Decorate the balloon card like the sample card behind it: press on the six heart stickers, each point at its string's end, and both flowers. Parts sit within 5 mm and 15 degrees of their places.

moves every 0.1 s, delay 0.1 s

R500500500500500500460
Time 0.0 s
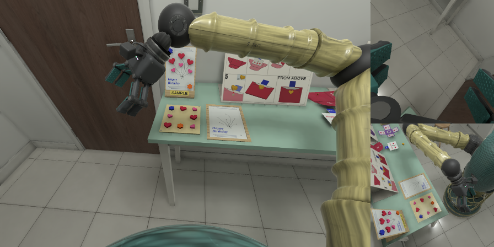C543 R455559343429567478453479586112e614544351

R502502502499503500460
R506504504499508499460
R511507506498512498460
R515510509497515498462
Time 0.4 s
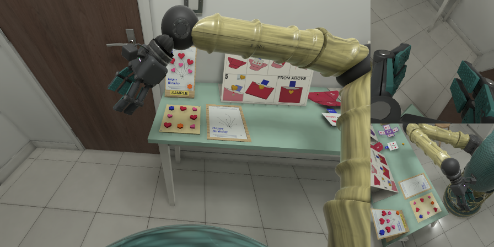C543 R457561344428568483460481590072e617542350

R519512513497517498500
R523514514497517498500
R524514514497517498500
R524515514497517498500
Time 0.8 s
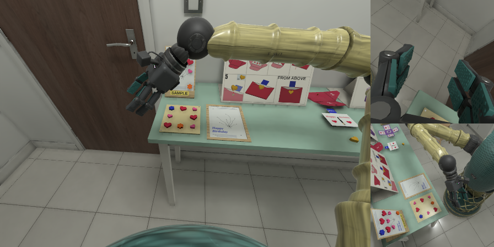C543 R465566349428569496481486597064e626538342

R524516515497517498500
R524515515497517497500
R524515515497517497500
R523516515497517498500
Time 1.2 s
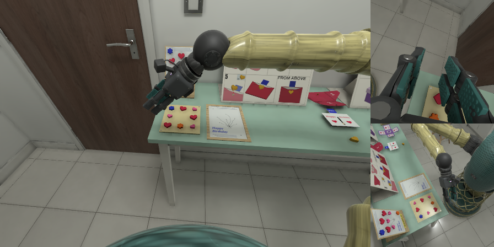C543 R477573357431571513509492599034e635535334

R523517515497517498500
R524516515497517497500
R524516514497517497500e509499490
R523517514497518497500e509500492
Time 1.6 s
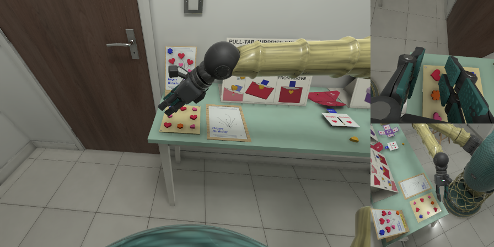C543 R487580363437574524532495595034e641533327

R523519514497518497500e506500494
R522519515498517498500
R522520514497517498500
R522521513497517497500
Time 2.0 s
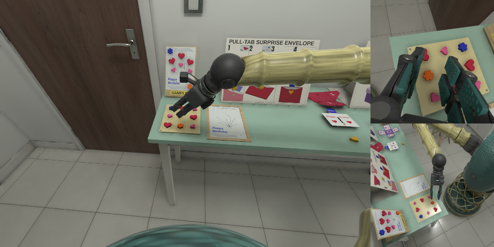C543 R498589370449577538558499581034e645534324

R519520511497517497500
R515518509497517497500
R510514507498515498500
R505510504498511498500
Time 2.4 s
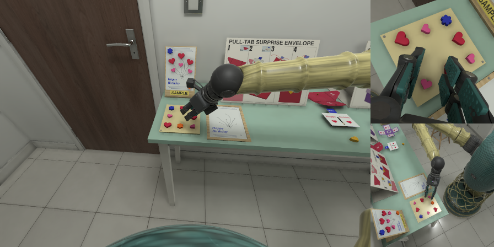C543 R506598375463581545577500564034e645534324

R502506502499507499500
hold
R500500500
hold
hold
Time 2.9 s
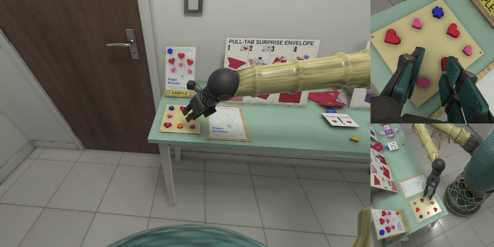C543 R507600376467582547582500557034e643534326

R499504499
R499512498
R499517498499499500500
R498518499e499511506
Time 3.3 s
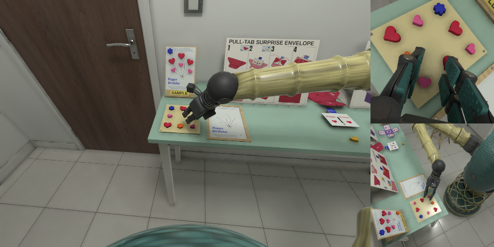C543 R507604375467582547582500557034e643534327

R499514499e499510505
R499508499
R500503499
R500501500
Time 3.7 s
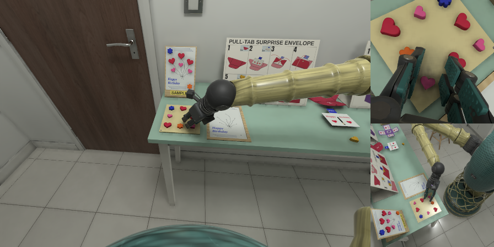C543 R507609375467582546582500558034e643538328

hold
R499500500500500500485
hold
hold
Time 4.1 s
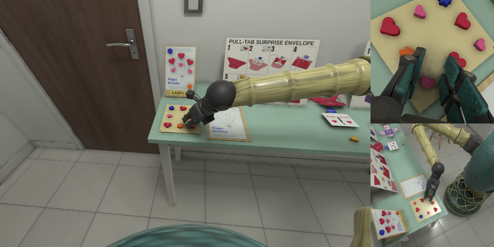C543 R507609375467582546582500558025e643538329

hold
R500498500
R500494500500500500495
R501489500
R508485502500502499500
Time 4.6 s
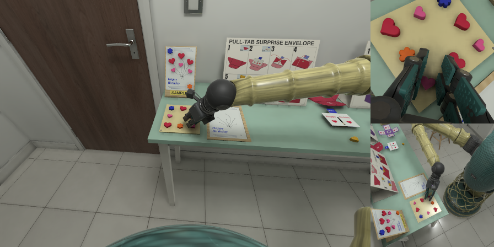C543 R507608375467582546582500558023e643538328

R516484506500504499500
R527486511500505500500
R535489514500505500500
R540494515500505500500e527513474
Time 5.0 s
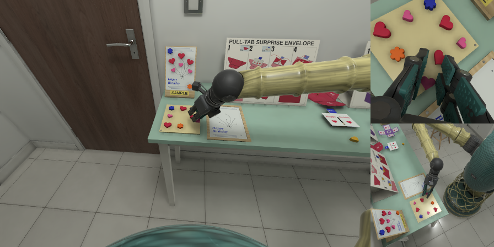C543 R514602378470582548584500554023e648536322

R539499516500505500500
R534504514500506500500
R526507510501506499500
R517508506501504499500
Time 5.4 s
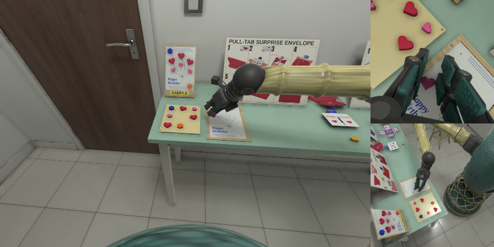C543 R531601384473582550588501547023e658541312

R509507504500503500500
R504504502
hold
hold
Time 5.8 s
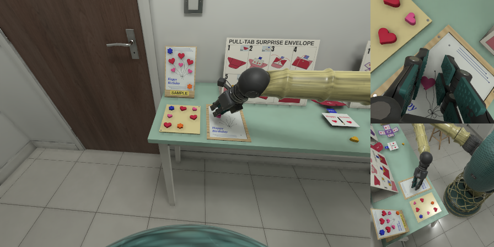C543 R536604386476582552590500543023e661544309

hold
hold
R499510500
R499519500
R500516500500499500500
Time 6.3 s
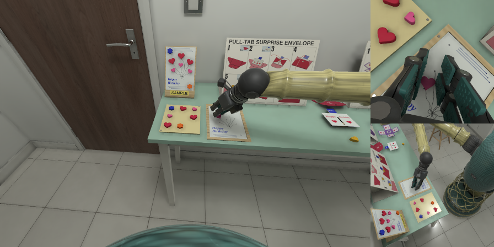C543 R536605386476582552591500543023e661544310

R500508500
R500504500
R499504500
R499503500
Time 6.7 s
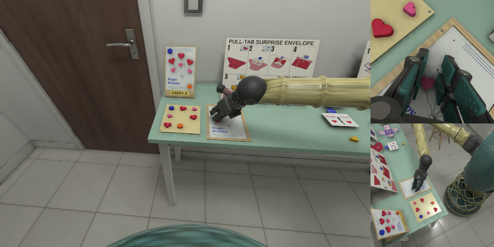C543 R536610386475582551590500543023e661546310

hold
hold
R499503500500500500511
hold
hold
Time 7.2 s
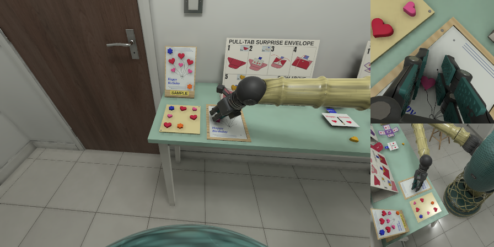C543 R536610386475582551590500543024e661546311

hold
hold
hold
R500499500500500500492
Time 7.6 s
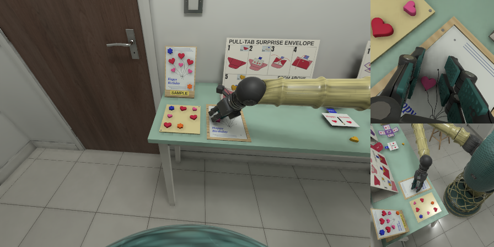C543 R536611386475582551590500543033e660546311

R500498500500500500490
R500498500500500500490
hold
hold
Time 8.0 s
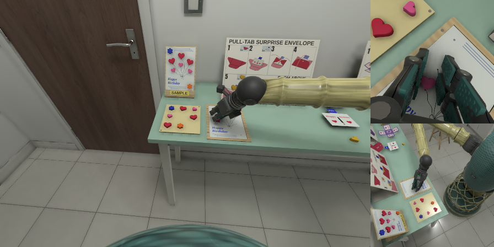C543 R536610386475582551590500543023e661546310

R499500500500500500495
R499501500
R499503500
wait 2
R500501500
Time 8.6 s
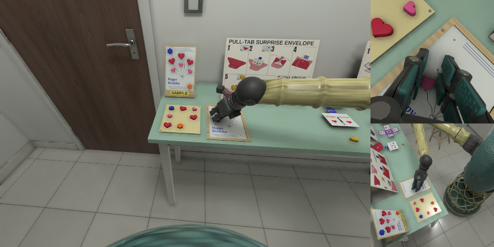C543 R536611386475582551590500543023e660546311

R500500500500500500511
hold
hold
hold
R499498500
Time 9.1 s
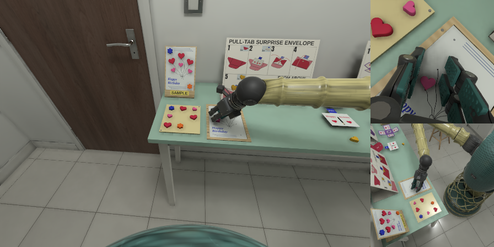C543 R536611386475582551590500543034e660546310

R499493500
R498487500500501500500
R491485501500504500500e491493509
R481486502500508500500
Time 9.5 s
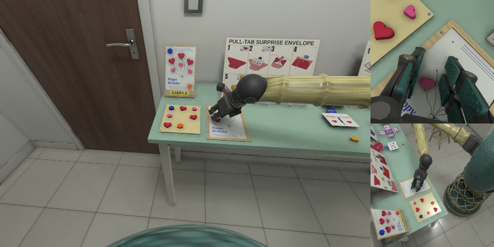C543 R536608386475582551590500543034e660545310

R470488504500512499500
R461488505500514499500
R456491505500514500500
R456494505501514500500
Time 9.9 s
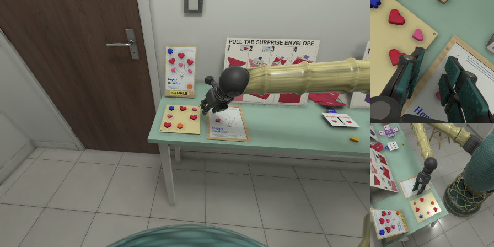C543 R524602388485582555596500527034e647536323

R455496505501514500500e444481538
R454497505500514500500e442485536
R455500505500514500500e439488533
R456501505500514500500
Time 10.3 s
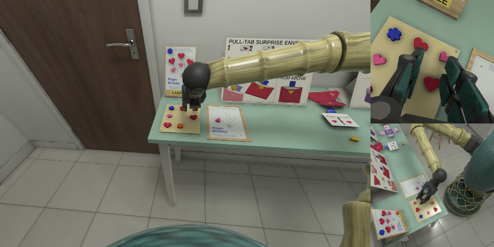C543 R504600390497582557600500506034e622527340

R462503504501514500500
R469504503501513500500
R479505502500510500500
R488504502500507500500
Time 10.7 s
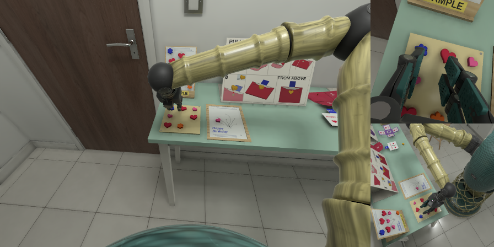C543 R487602392509582556599500484034e598523351

R495502501500504500500
hold
hold
hold
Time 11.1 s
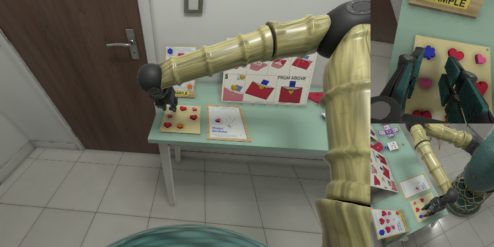C543 R484603393514582555597499477034e592523353

R500511499
R499520499
R499517499
R500507500
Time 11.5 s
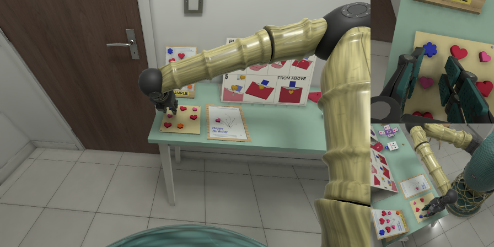C543 R484607393513582555597500477034e591525354

R500502499
hold
R500500500500500500485
hold
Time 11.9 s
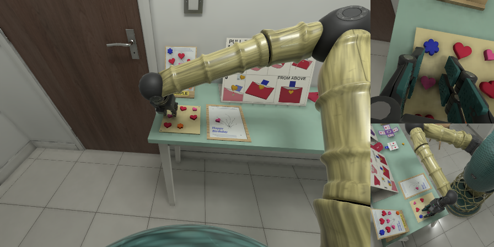C543 R483609392513582555597500477034e591526354

hold
hold
R500499500
R500495500500500500495
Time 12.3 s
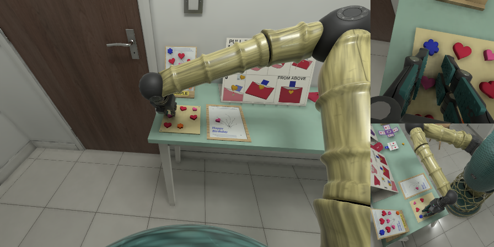C543 R484609393513582556597500477023e591526354

R502490500
R512487498500502500500
R524486497500504500500
R537488496500505500500e533499487
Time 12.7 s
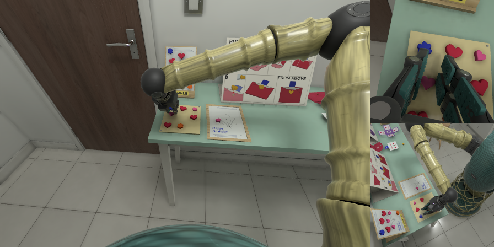C543 R487605392514582555597500475023e593524353

R547491494500506500500
R553493494500507500500
R554494494500507500500
R554496494500507499500
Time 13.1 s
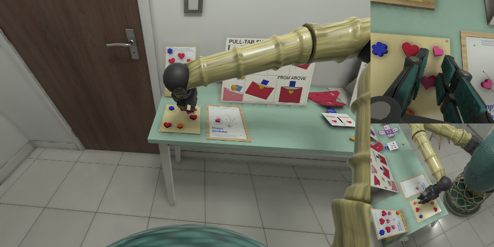C543 R505601390518582554595501468023e611523345

R554497494500507499500
R554499493499508499500e544510474
R555500493499508500500
R555503494500507500500
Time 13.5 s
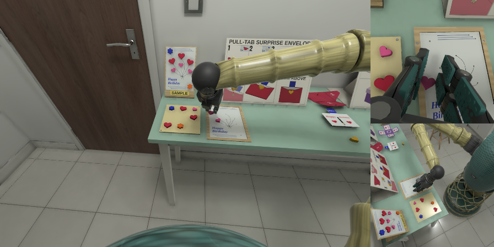C543 R530600387524582552591500458023e631526333

R553503494500507499500
R545505494500507499500
R536506496500507499500
R525506497500506499500
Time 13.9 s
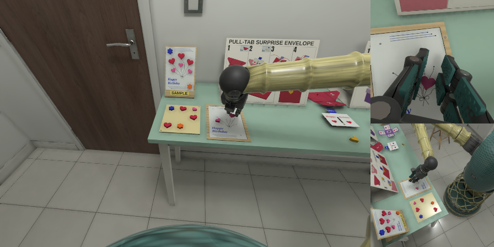C543 R553602385529582549586500449023e648531319

R515506498500504499500
R507503499
hold
hold
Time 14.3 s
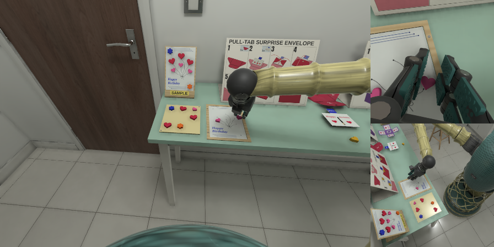C543 R561604384533582547583500444023e653534315

R499500500
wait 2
R499510500e502508503
R499519500500501501500
R500516500
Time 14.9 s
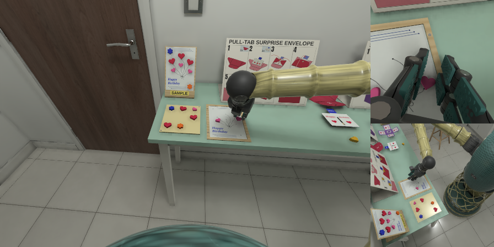C543 R561607384533582547583500444023e653535316

R500507500500500500500
R500504500
R500504500
R500503500
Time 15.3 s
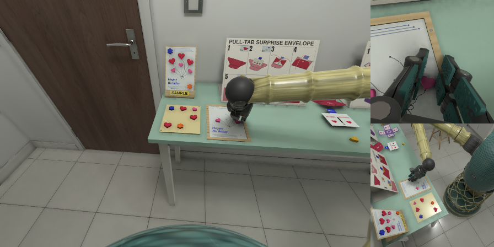C543 R561611384532582547582500443023e653537317

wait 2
R500502500500500500510
R500500500500500500495
R500499500500500500491
hold
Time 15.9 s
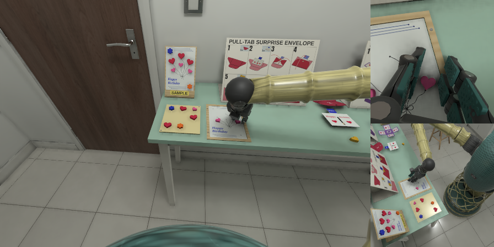C543 R561611384532582547582500443033e653537317

R499499500
hold
R500501500
R500503500
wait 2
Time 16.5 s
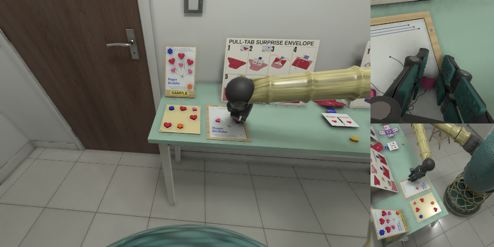C543 R561611384532582547582500443023e653537317

R500501500
R500500500500500500510
R500500500500500500507
hold
hold
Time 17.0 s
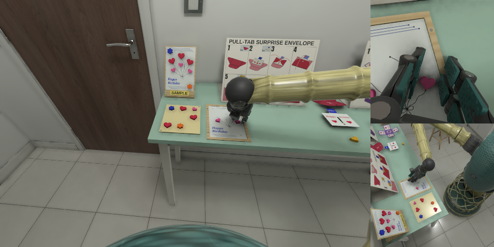C543 R561611384532582547582500443032e653537317

R500499500
R499493500
R498487500500500500504
R489484504500501500500
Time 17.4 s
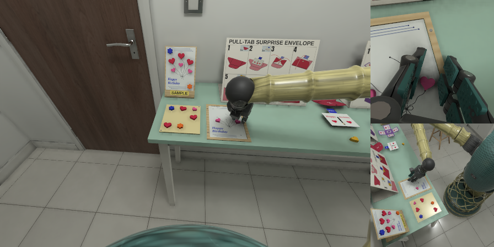C543 R561610384532582547582500443030e653537316

R479484509
R466486515500502499500
R457488518500503499500
R452492520500502500500e454486536
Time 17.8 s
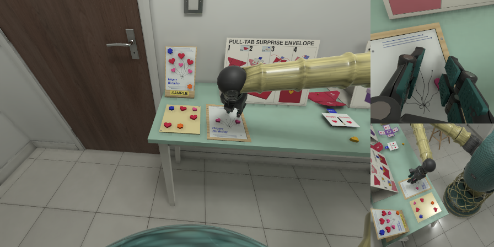C543 R552603388534582547581500442034e644530323

R451494521501502500500e453491535
R451497522501502500500e450493533
R451500521501502500500
R458502517500502500500
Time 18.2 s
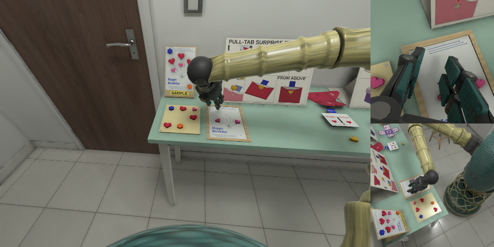C543 R533600396536582546579500439034e622525339

R467503514501502500500
R477505510501502500500
R485506506
R493503503
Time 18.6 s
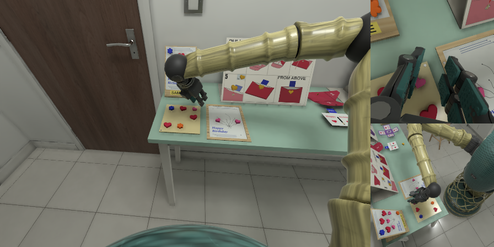C543 R516601403538581544577499436034e606524348

hold
hold
hold
R500510500
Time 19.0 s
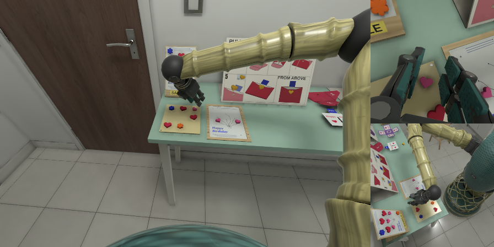C543 R513603404538581545577500436034e604524349

R501520500
R501517501
R500508500
hold
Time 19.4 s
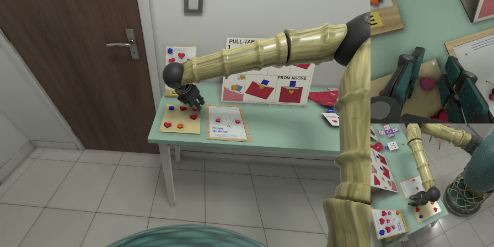C543 R514609404538581545577500436034e604527350

hold
R500500500500500501485
hold
R500500500500500500500
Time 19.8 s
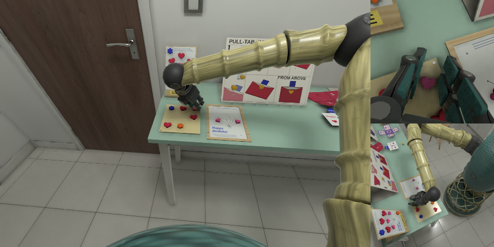C543 R514609404537581545577500436029e604527350

hold
R500499500
R500494500500500500495
R501489499500499500500e504497497
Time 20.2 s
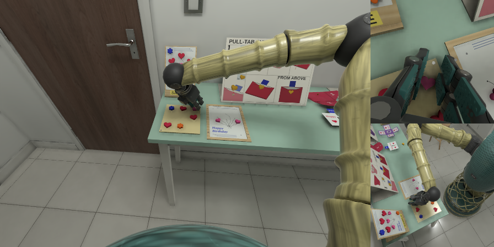C543 R514609404537581544577500436023e604527350

R509485497500495500500e517497491
R519484494500490500500
R532486489500485500500
R540489485500482500500
